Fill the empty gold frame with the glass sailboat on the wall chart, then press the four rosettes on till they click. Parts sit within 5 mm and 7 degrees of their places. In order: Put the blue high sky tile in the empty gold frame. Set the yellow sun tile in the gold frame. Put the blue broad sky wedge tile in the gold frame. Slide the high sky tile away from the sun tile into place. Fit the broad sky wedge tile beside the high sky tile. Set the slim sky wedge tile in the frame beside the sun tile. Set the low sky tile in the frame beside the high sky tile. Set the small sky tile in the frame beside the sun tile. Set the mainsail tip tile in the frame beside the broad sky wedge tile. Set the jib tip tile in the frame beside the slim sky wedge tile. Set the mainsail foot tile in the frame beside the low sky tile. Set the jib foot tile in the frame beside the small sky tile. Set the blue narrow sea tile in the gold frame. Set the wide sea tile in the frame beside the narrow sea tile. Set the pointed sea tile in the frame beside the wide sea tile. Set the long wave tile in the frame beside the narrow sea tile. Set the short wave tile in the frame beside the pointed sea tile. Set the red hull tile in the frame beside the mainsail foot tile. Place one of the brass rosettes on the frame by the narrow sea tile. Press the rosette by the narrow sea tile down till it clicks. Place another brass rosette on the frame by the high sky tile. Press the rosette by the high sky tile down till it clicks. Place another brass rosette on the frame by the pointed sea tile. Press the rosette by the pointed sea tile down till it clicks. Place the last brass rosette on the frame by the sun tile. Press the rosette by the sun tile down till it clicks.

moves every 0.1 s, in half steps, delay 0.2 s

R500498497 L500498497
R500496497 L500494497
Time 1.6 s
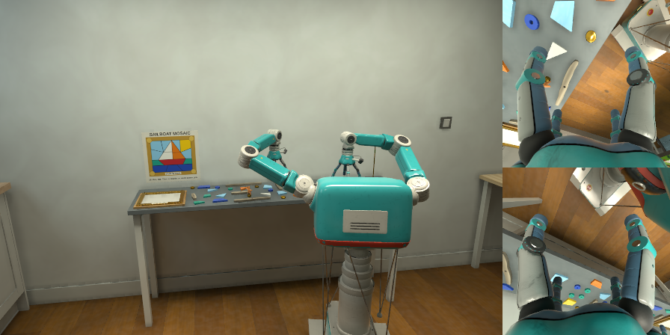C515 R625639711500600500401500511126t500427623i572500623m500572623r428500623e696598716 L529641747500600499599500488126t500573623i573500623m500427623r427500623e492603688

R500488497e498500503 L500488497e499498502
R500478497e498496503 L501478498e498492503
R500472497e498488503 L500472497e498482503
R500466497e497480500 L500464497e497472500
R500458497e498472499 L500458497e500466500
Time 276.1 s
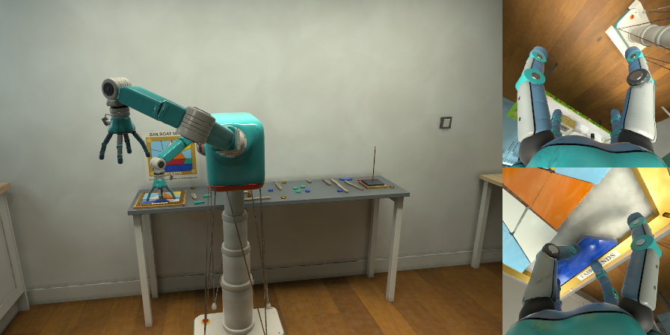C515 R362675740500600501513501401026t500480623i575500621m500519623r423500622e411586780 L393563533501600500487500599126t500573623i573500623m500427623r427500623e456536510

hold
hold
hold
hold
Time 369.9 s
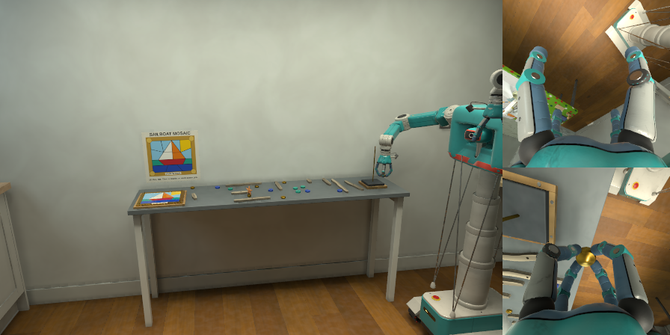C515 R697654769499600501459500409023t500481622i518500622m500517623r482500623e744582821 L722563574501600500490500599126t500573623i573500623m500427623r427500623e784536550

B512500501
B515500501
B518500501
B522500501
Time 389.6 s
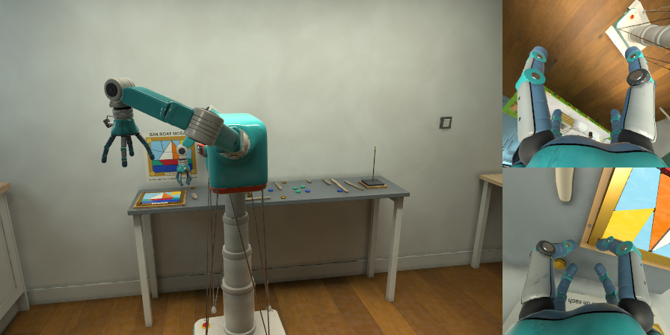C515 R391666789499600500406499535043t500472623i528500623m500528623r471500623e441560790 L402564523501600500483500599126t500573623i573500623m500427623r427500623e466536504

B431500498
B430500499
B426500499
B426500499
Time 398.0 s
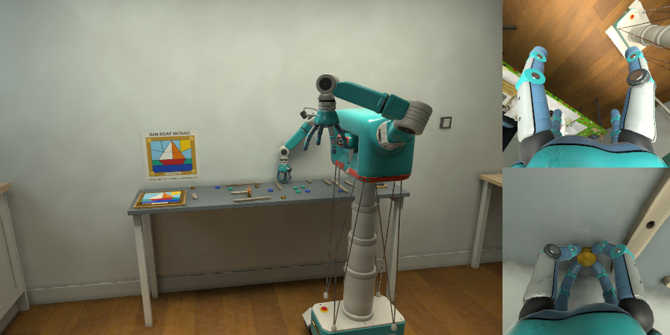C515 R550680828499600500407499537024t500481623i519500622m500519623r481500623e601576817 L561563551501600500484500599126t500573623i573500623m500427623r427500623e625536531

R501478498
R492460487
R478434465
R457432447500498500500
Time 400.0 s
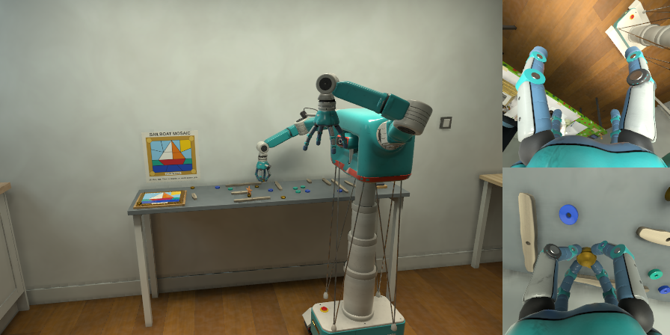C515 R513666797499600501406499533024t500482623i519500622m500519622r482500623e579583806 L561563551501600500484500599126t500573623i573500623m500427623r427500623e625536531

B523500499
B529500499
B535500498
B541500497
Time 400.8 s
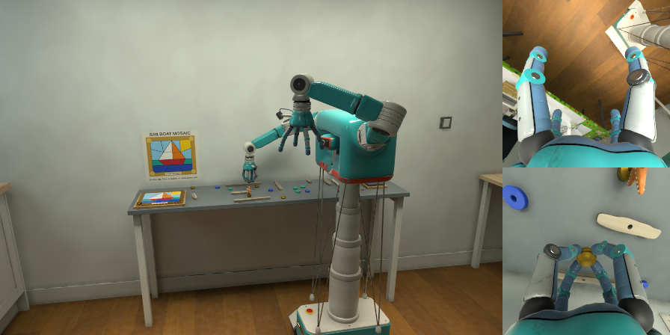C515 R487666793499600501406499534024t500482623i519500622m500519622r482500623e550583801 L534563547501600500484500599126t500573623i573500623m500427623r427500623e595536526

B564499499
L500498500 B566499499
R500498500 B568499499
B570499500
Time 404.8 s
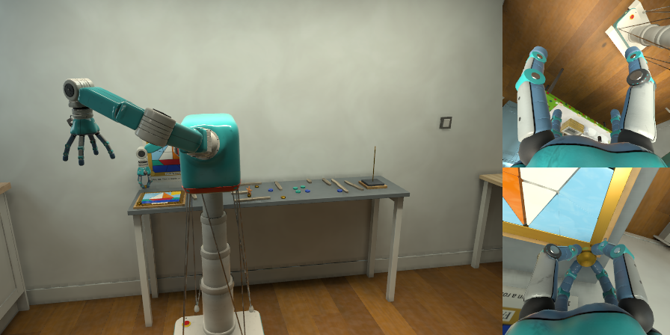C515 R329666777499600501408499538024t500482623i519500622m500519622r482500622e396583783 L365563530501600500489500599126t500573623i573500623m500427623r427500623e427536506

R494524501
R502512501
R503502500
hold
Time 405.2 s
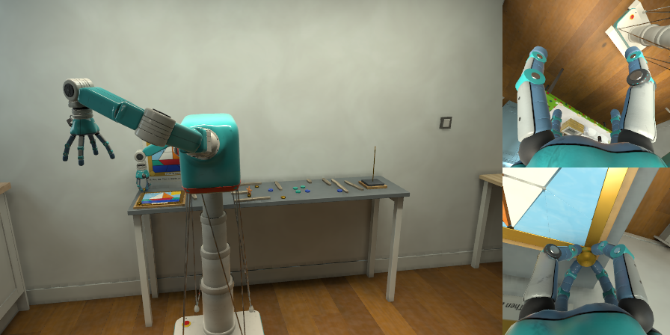C515 R326672776499600501408499538024t500482623i519500622m500519622r482500622e392587779 L365563530501600500489500599126t500573623i573500623m500427623r427500623e427536506

hold
hold
hold
R499498502
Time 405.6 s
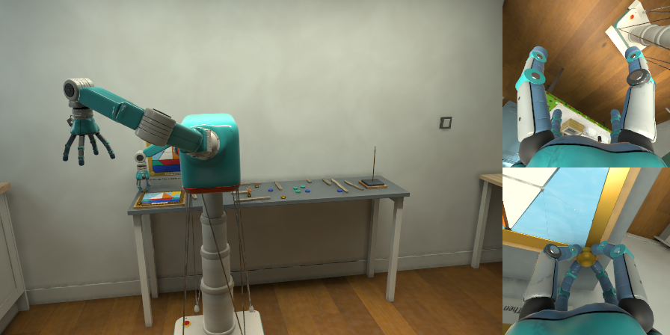C515 R327672776499600501408499538024t500482623i519500622m500519622r482500622e393587779 L365563529501600500489500599126t500573623i573500623m500427623r427500623e427536506

R499500502
R500504500
R502508501
R503508500
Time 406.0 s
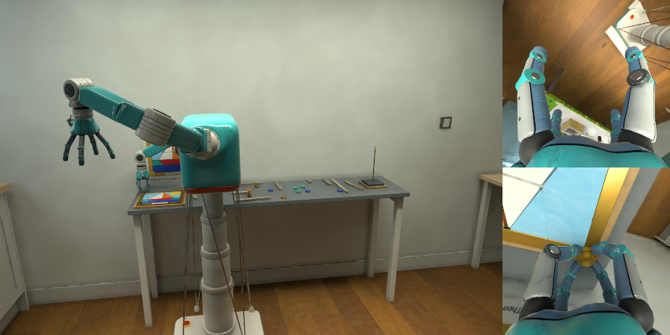C515 R326672777499600501408499538024t500482623i519500622m500519622r482500622e392588779 L365563530501600500489500599126t500573623i573500623m500427623r427500623e427536506

R501506498
R500504500
R500500500
hold
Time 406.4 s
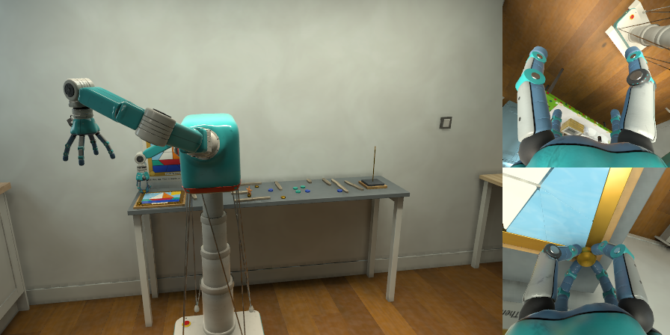C515 R326675777499600501408499538024t500482623i519500622m500519622r482500622e392589778 L365563530501600500489500599126t500573623i573500623m500427623r427500623e427536506

hold
hold
hold
hold
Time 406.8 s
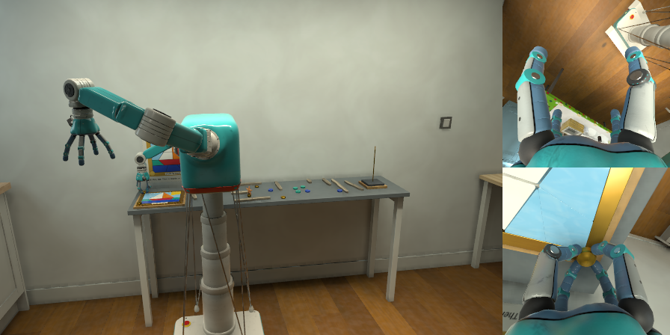C515 R326675777499600501408499538024t500482623i519500622m500519622r482500622e392589778 L365563530501600500489500599126t500573623i573500623m500427623r427500623e427536506

R498496499
hold
hold
R498498499t500506498i492499497m500492497r508499497
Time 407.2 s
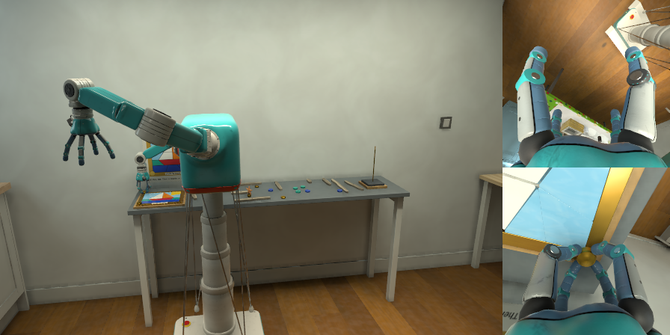C515 R326675777499600501408499538024t500482623i519500622m500519622r482500622e392589778 L365563530501600500489500599126t500573623i573500623m500427623r427500623e427536506

Rt500500499i499500500m500499500r501500500
Rt500499500i501500500m500502500r499500500
Rt500498500i503500500m500503500r498500500
R501490498t500497500i503500500m500503500r497500500
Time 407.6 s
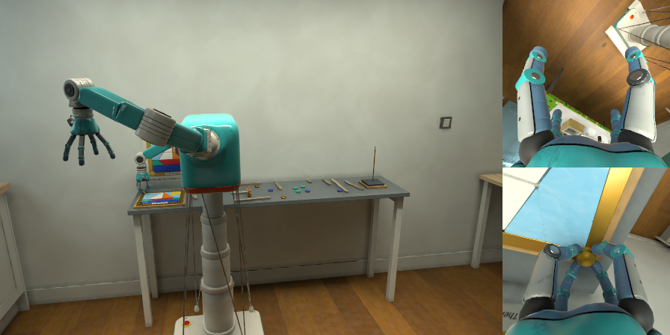C515 R326675777499600501408499538026t500480623i520500623m500520623r480500623e392589778 L365563530501600500489500599126t500573623i573500623m500427623r427500623e427536506

R501480498i503500500
R502476501i501500500r499500499
R502478501t500499500i501500500m500501500r499500500
R502484501t500499500i501500500m500501500r499500500
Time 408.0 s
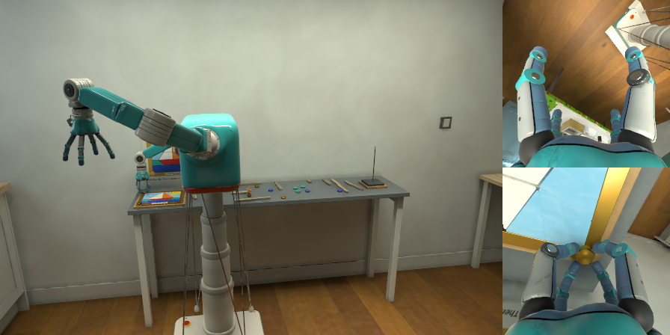C515 R326673777499600501408499538032t500477623i522500623m500522623r478500623e392588779 L365563530501600500489500599126t500573623i573500623m500427623r427500623e427536506

Rt500499500m500501500r498500500
Ri501500500m500501500
Ri501500500m500501500r499500500
hold
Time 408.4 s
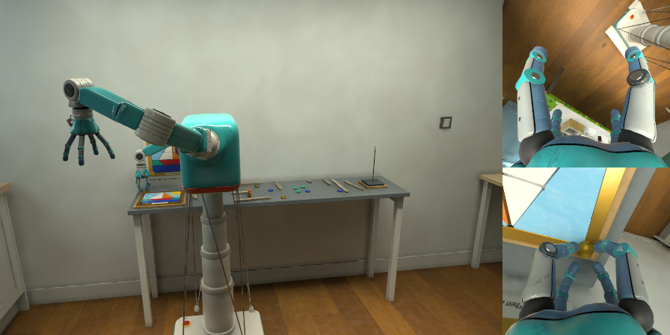C515 R326670777499600501408499538034t500476623i523500623m500524623r476500623e393587780 L365563530501600500489500599126t500573623i573500623m500427623r427500623e427536506

hold
Rt500508500i492500500m500492500r508500500
Rt500512500i489500500m500488500r511500500
Rt500512500i488500500m500488500r512500500
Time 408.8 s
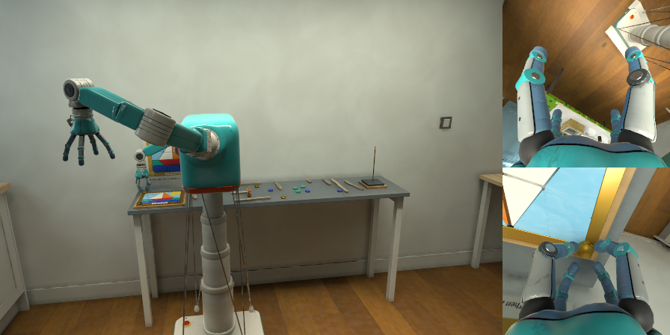C515 R326670777499600501408499538035t500476623i524500623m500524623r476500623e393587780 L365563530501600500489500599126t500573623i573500623m500427623r427500623e427536506

Rt500502499i497500499m500496499r504500499
Rt500506497i491500496m500491496r509500496
Rt500501500i499500500m500499500r501500500
Rt500505499i494500498m500493498r506500498
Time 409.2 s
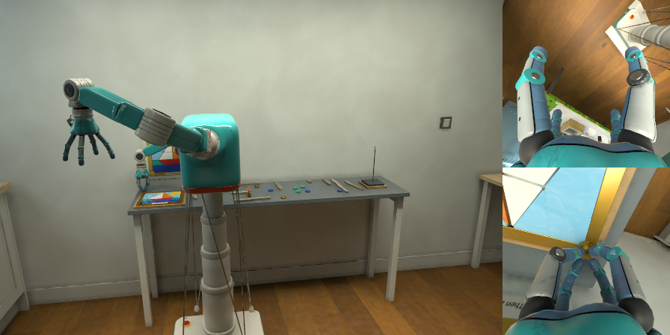C515 R326670777499600501408499538013t500487623i514500623m500514623r486500623e393587780 L365563530501600500489500599126t500573623i573500623m500427623r427500623e427536506

Rt500507497i490500495m500490495r510500495
Rt500500501i500500501m500500501r500500501
Rt500500501i499500500m500499500r501500500
Rt500497502i503500503m500503503r497500503
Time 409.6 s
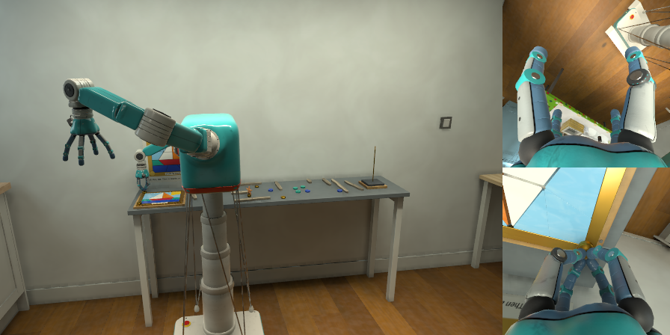C515 R326670777499600501408499538003t500492621i508500621m500508621r492500621e393587780 L365563530501600500489500599126t500573623i573500623m500427623r427500623e427536506

Rt500501499i498500499m500498499r502500499
R501500498t500499500i501500501m500502501r499500501
Rt500499501i501500501
hold
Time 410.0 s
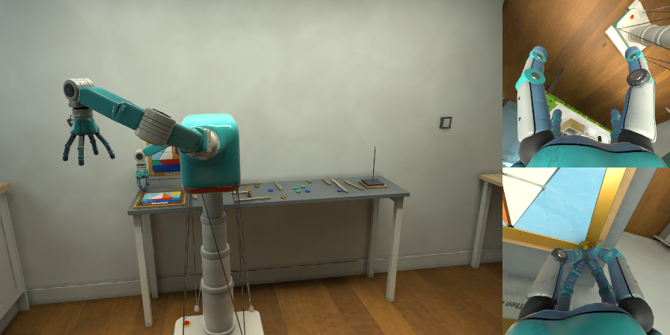C515 R326670777499600501408499538006t500490623i510500622m500509623r490500622e393587780 L365563530501600500489500599126t500573623i573500623m500427623r427500623e427536506

R502498501r499500501
R502500501
R502504501
R502508501
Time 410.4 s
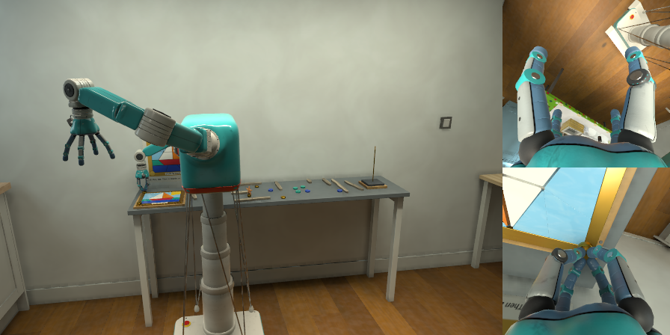C515 R326671777499600501408499538008t500489623i511500623m500510623r490500623e392587779 L365563530501600500489500599126t500573623i573500623m500427623r427500623e427536506

R502510501
R501510498
R501514498
R500516500
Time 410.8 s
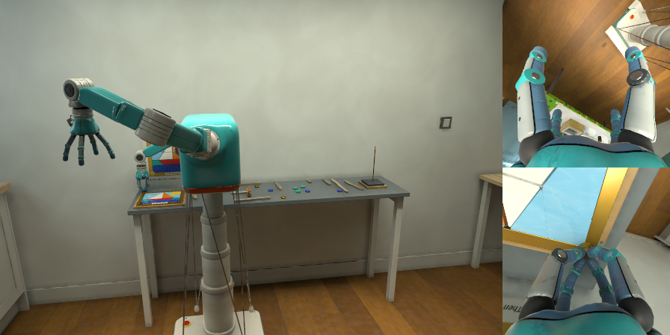C515 R326672777499600501408499538008t500489624i511500623m500510623r490500623e392588779 L365563529501600500489500599126t500573623i573500623m500427623r427500623e427536506

hold
Rt500500499
Ri499500500
hold
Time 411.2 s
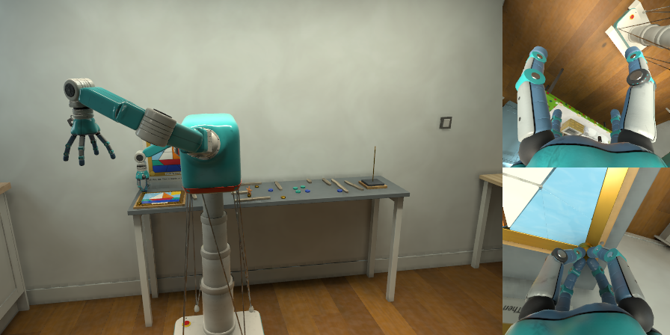C515 R326672777499600501408499538008t500489623i511500623m500510623r489500623e392588779 L365563529501600500489500599126t500573623i573500623m500427623r427500623e427536506

hold
R509482491500494500500t500495501i505500500m500505500r494500501
R518454481500484500500t500487501i515500500m500514500r484500501
R540448458500466500500t500486500i515500500m500514500r484500500
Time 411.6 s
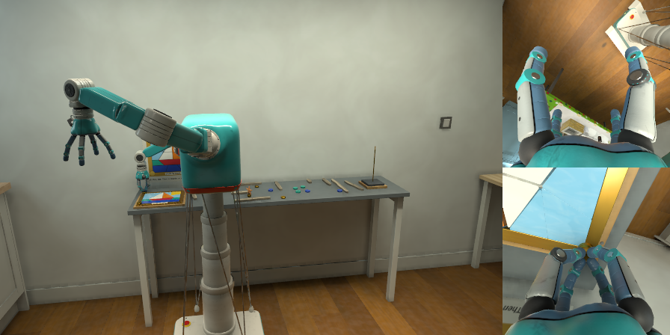C515 R326672777499600501408499538008t500489623i511500623m500511623r489500623e393587780 L365563529501600500489500599126t500573623i573500623m500427623r427500623e427536506

R566466432498446499500t500490500i511500500r489500500
R582486413498432499500r496500500
R586498404500424500500m500503500r499500500e523472516
R590504402500422500500e513482509
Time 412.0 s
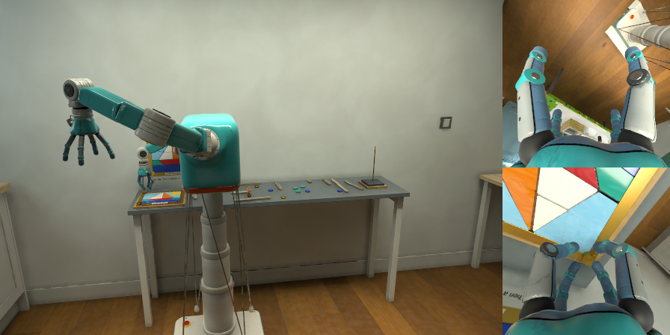C515 R334664768499600501401499515034t500476623i524500623m500523623r475500623e398581785 L365563529501600500489500599126t500573623i573500623m500427623r427500623e427536506

R591502400500422497500e511498505
R593502402500422497500
R591502403498422499500
R588504405498424499500
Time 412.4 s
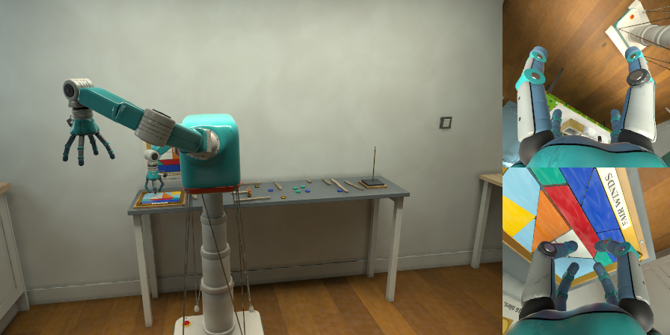C515 R353665747499600501409500459038t500474623i526500623m500526623r474500623e403577787 L365563529501600500489500599126t500573623i573500623m500427623r427500623e427536506

R580502412500430500500
R562500434500448500500
R540498458501466498500
R520498480500484497500
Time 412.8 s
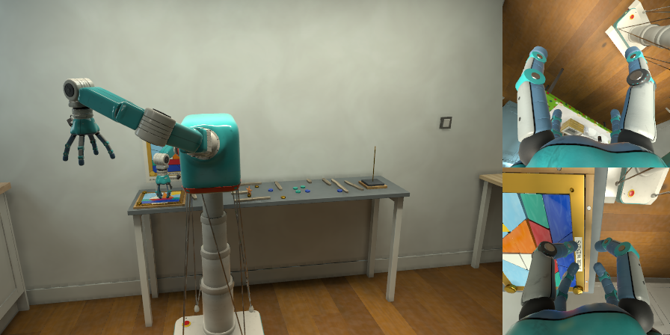C515 R374666725498600501450500414038t500474623i526500623m500526623r474500623e401584785 L365563530501600500489500599126t500573623i573500623m500427623r427500623e427536506

hold
R502498501500500500500
hold
L503498500
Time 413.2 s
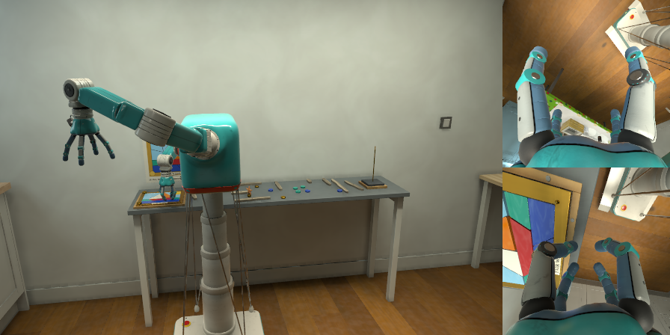C515 R377666721499600501459500409038t500474623i526500623m500526623r474500623e400586784 L365563530501600500489500599126t500573623i573500623m500427623r427500623e427536506

R500498500
hold
R500500500
hold
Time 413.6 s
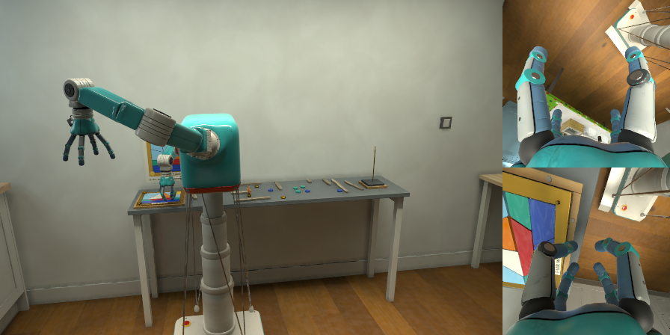C515 R377666721499600501459501409038t500474623i526500623m500526623r474500623e400586784 L365563529501600500489500599126t500573623i573500623m500427623r427500623e427536506

hold
hold
R503498500 B499500501
B494500501
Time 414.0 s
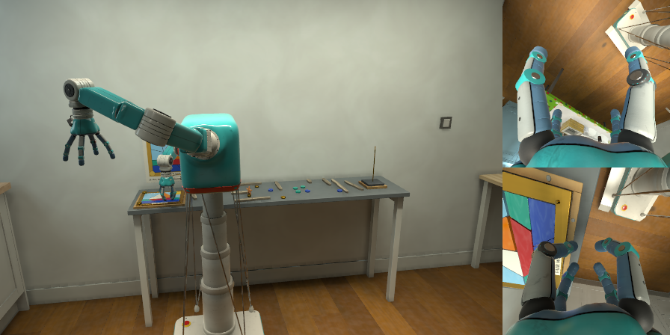C515 R377667721499600501459501409038t500474623i526500623m500526623r474500623e400586784 L365563529501600500489500599126t500573623i573500623m500427623r427500623e427536506

L502496501 B488500501
B481500501
B474500503
B468499504
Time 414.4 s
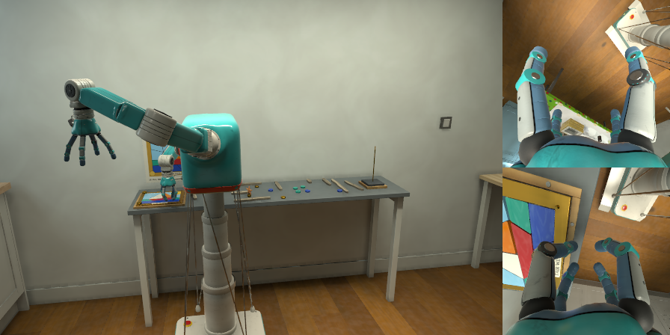C515 R379667722499600501459501409038t500474623i526500623m500526623r474500623e403586784 L367564530501600500489500599126t500573623i573500623m500427623r427500623e430536506

B462499505
B456499505
B451499505
B446499505
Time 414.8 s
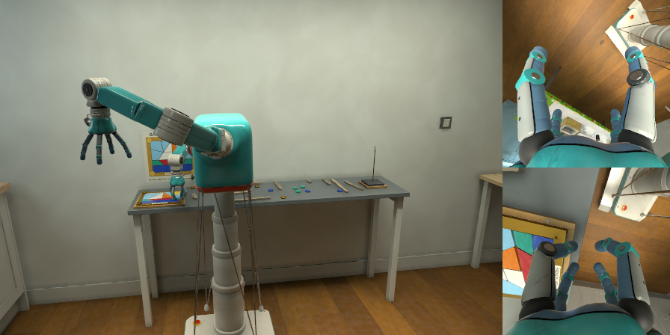C515 R393667723499600501459501409038t500474623i526500623m500526623r474500623e417586786 L380563532501600500490500599126t500573623i573500623m500427623r427500623e443536508

B440499504
B437499503
B433499503
B431499503
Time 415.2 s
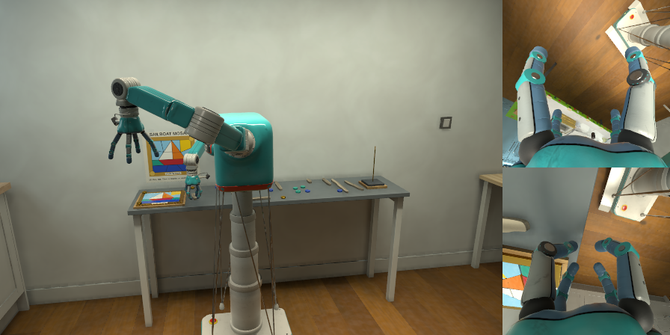C515 R416667725499600501459501409038t500474623i526500623m500526623r474500623e439586788 L404563534501600500489500599126t500573623i573500623m500427623r427500623e466536510

B429499503
B428499502
B426499501
B426499501
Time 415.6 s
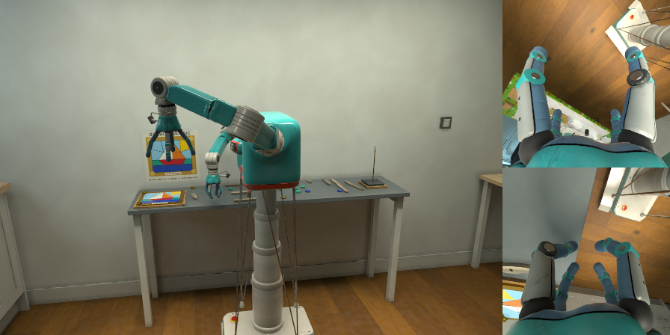C515 R445667728499600501460501408038t500474623i526500623m500526623r474500623e467586791 L434563537501600500488500599126t500573623i573500623m500427623r427500623e497536513

B427499501
B428499501
B430500500
B432500500
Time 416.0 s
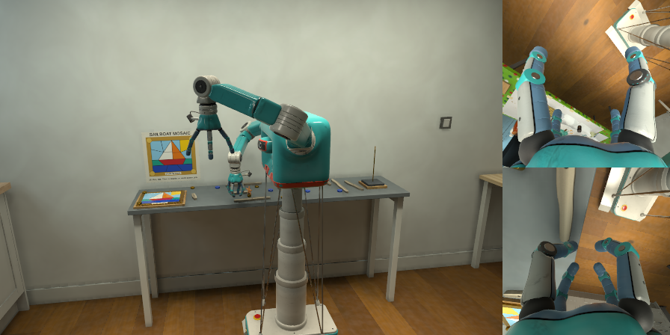C515 R480667732499600501460501408038t500474623i526500623m500526623r474500623e505586796 L470563540501600500488500599126t500573623i573500623m500427623r427500623e537536518

B434500500
B438500500
B443500501
B446500501
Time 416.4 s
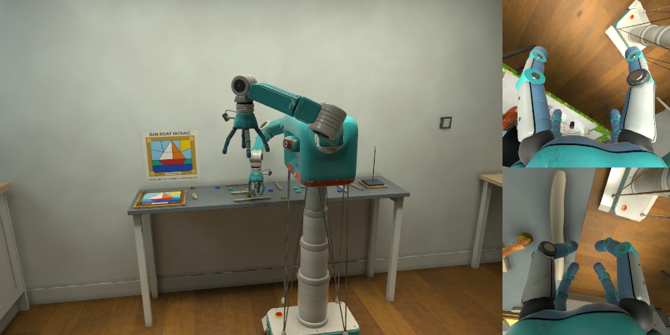C515 R509667736499600501460500408038t500474623i526500623m500526623r474500623e533586799 L499563544501600500488500599126t500573623i573500623m500427623r427500623e565536522

B451500501
B457500501
B463500501
B469500502
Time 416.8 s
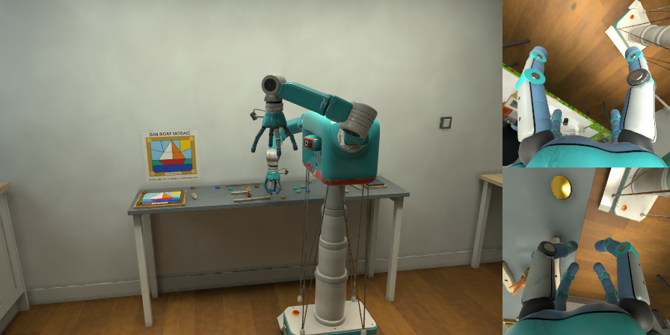C515 R531667739499600501461500408038t500474623i526500623m500526623r474500623e554586802 L522563547501600500488500599126t500573623i573500623m500427623r427500623e586536524

B476500501
B482500501
B490500501
hold
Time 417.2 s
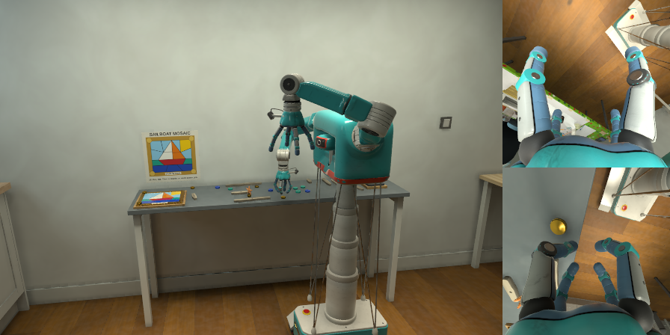C515 R542667740499600501461501408038t500474623i526500623m500526623r474500623e563586803 L533563548501600500487500599126t500573623i573500623m500427623r427500623e595536525

hold
hold
hold
R504496505
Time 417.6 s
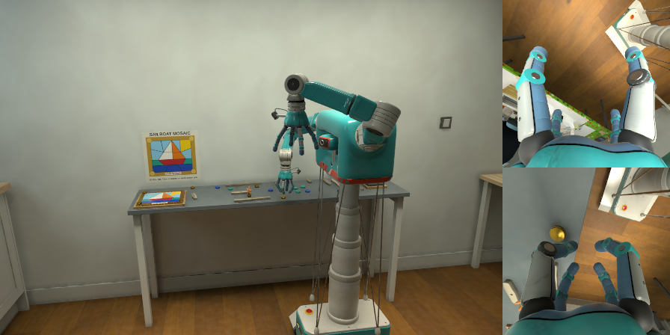C515 R544667740499600501461501408038t500474623i526500623m500526623r474500623e566586803 L535563548501600500487500599126t500573623i573500623m500427623r427500623e598536526

R496498529
R490498555
R489498566
R493496564
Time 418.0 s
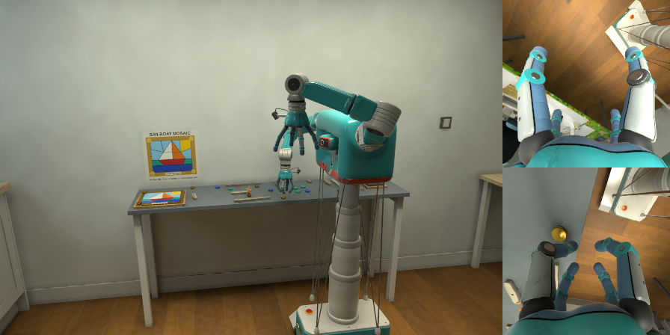C515 R543667744499600501461501408038t500474623i526500623m500526623r474500623e568582806 L535563548501600500487500599126t500573623i573500623m500427623r427500623e598536526

R495496541
hold
hold
hold
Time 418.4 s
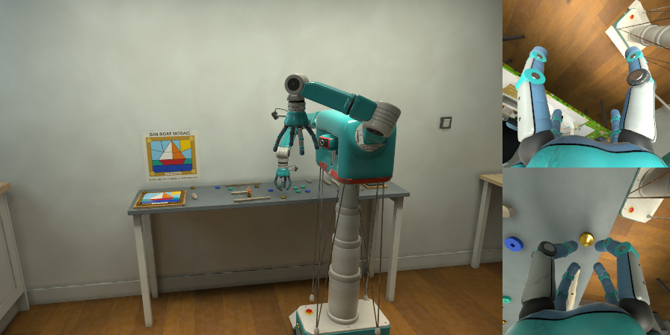C515 R541666755499600501461500408038t500474623i526500623m500526623r474500623e572576809 L535563548501600500487500599126t500573623i573500623m500427623r427500623e598536526

hold
hold
hold
R503498500
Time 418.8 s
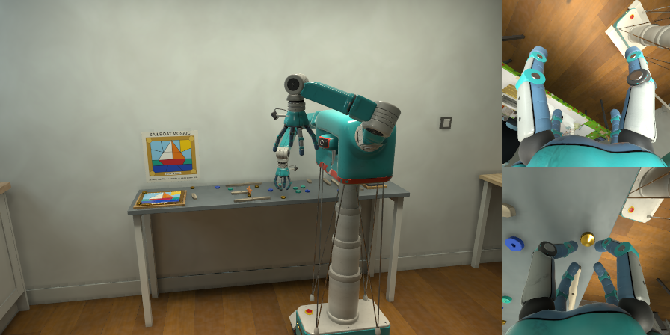C515 R541667755499600501461501408038t500474623i526500623m500526623r474500623e572576808 L535563548501600500487500599126t500573623i573500623m500427623r427500623e598536526

R504498501
hold
hold
hold
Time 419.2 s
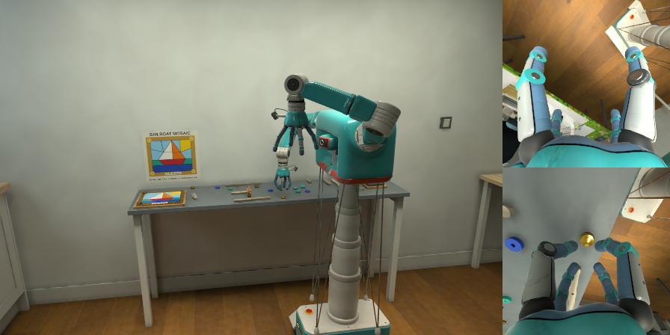C515 R542667755499600501461501408038t500474623i526500623m500526623r474500623e572576809 L535563548501600500487500599126t500573623i573500623m500427623r427500623e598536526

R504510501
R507524500
R506544499
R503556500
